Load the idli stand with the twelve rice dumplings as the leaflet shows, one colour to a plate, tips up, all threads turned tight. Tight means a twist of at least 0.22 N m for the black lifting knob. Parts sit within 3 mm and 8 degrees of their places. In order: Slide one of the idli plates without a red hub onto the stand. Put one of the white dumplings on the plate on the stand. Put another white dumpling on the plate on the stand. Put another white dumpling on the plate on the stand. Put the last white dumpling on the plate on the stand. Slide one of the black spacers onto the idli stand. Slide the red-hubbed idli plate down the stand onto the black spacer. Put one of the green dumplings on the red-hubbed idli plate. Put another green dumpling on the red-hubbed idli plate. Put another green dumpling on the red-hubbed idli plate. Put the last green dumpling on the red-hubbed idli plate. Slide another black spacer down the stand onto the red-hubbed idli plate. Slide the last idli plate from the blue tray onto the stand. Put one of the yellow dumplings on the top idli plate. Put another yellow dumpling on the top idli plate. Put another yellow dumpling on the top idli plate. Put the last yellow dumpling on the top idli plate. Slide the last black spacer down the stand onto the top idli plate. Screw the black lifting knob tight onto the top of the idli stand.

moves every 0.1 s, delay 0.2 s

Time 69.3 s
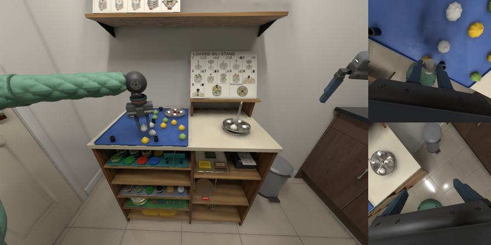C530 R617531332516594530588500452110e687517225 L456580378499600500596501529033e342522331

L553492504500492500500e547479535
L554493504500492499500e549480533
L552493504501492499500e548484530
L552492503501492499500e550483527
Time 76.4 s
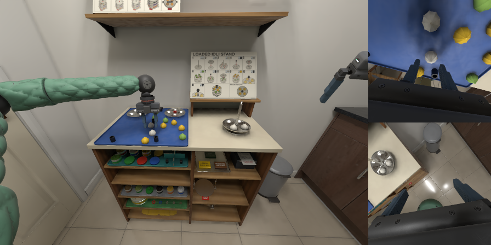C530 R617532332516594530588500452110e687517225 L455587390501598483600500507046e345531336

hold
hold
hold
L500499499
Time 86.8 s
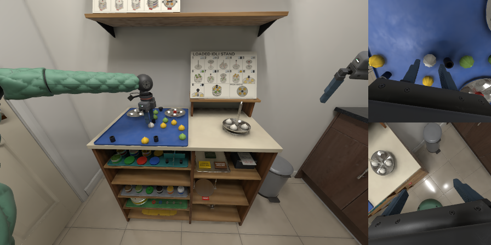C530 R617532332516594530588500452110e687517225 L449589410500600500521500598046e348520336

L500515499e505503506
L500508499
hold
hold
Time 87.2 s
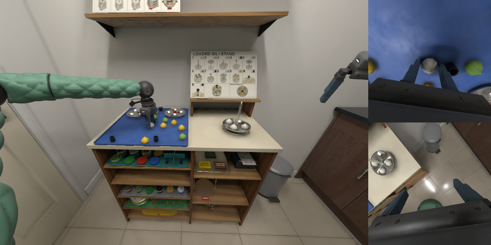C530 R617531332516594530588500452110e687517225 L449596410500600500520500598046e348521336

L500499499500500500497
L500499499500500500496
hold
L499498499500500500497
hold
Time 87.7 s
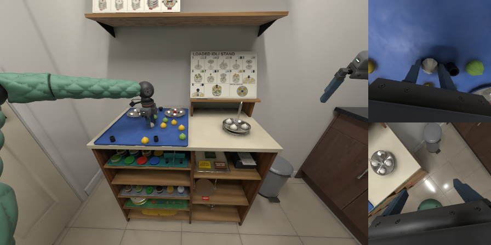C530 R617531332516594530588500452110e687517225 L449596410500600500520500598042e348522336

L499499499500500500497
L500499499
hold
hold
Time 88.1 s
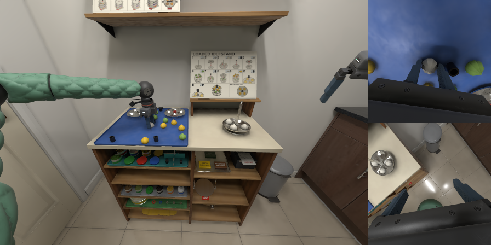C530 R617531332516594530588500452110e687517225 L449596410500600500520500598037e348522336

hold
L499499499500500500497
L499499499500500500496
hold
L499499499
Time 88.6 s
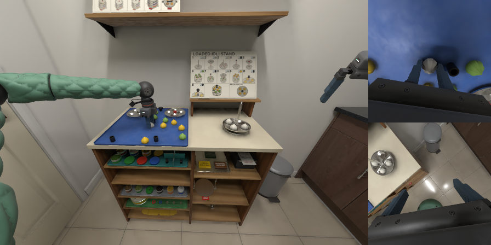C530 R617531332516594530588500452110e687517225 L449596410500600500520500598034e348522336

hold
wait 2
L500485500
L503472500500499500500
L516466500500495500500e515483508
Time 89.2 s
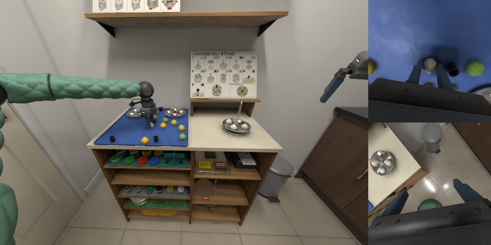C530 R617531332516594530588500452110e687517224 L449592410500600500520500598033e348521336

L531469501500492500500e526478516
L544476503500490500500e536479524
L550487503500488500500e541482527
L550492503500487500500e543483526
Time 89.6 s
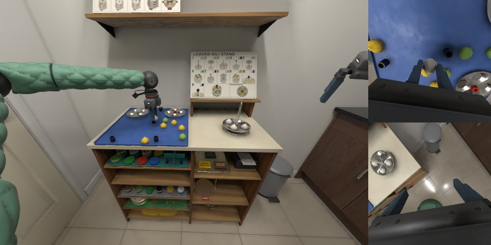C530 R617532332516594530588500452110e687517225 L464582411500600500507500600033e357513341

L550491502500487500500e544485525
L550490502500487499500e545487524
L551491502500487499500e547488523
L550491503501487500500e548489521
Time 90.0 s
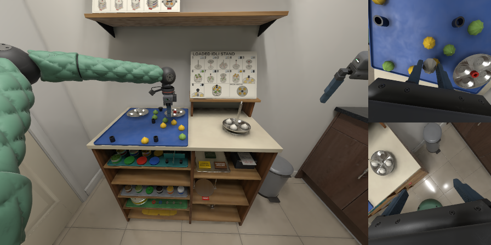C530 R617532331516594530588500452110e687517224 L484579412500600500489500599033e375505351

L550491503501487500500e549490519
L551491503500487499500e550491518
L550491503500487499500e550493516
L550491503500487499500e552494515
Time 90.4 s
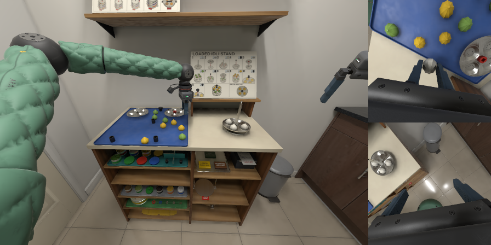C530 R617532331516594530588500452110e687517224 L506576414500600500470500595033e394499358

L550491503500487499500e553495513
L549491503501487500500e553497512
L549491502501487500500e554498510
L551491502500487499500e555499508
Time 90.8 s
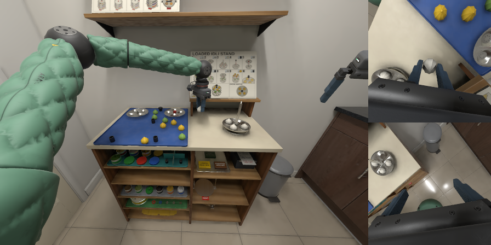C530 R617532331516594530588500452110e686517224 L528572416500600500451500587033e415495362

L550491503500487499500e556501507
L549491503501488500500e556503505
L551493503501488500500e558506504
L549499501500488499500e556509503
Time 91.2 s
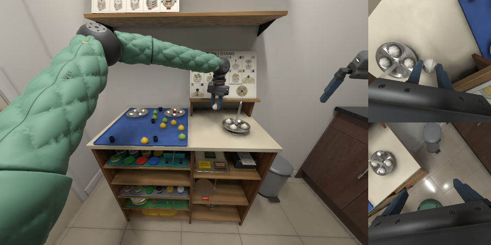C530 R616532331516594530588500452110e686517225 L551569417500600500435500576033e437493363

L548507499500488499500e555513503
L541519496501491500500e548519504
L536530492501494500500e542523505
L526537490500496499500e532524506
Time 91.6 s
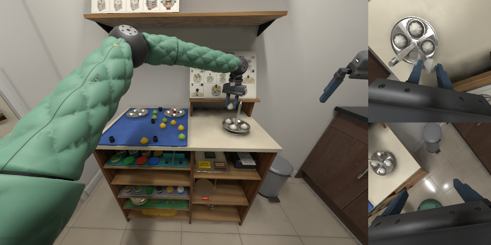C530 R616532331516594530588500452110e686517225 L572573417499600500423500564033e457497364

L516535490e522522506
L508528492e516519505
L505518494
L502508497
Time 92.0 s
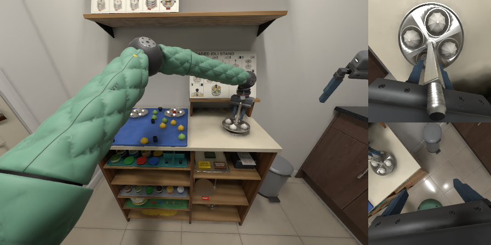C530 R616532331516594530588500452110e686516225 L580588413500600499421500561033e466503365

hold
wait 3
L499499499
L499500499501500500513
hold
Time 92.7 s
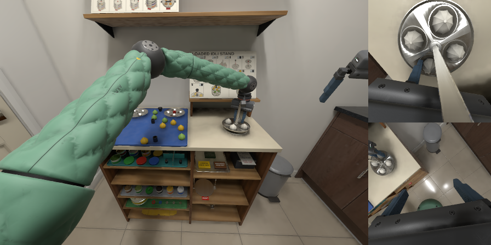C530 R616532331516594530588500452110e686516225 L581591413500600500421500561033e466504366

L498499499500500500500
hold
L499498499
hold
